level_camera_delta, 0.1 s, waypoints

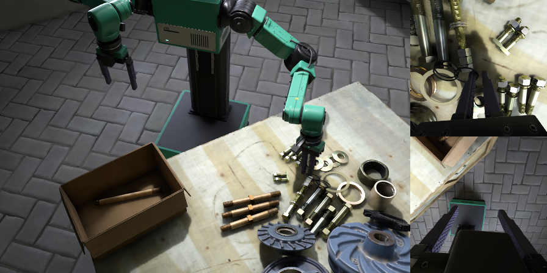R -292 773 858, 0 100 0, -95 0 32, 80. L 308 1042 687, 5 98 -21, -76 18 62, 12. Camera 1060, -3 77 63, 100 4 0

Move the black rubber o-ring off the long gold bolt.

R500500500500500500500 L500500500500500500488
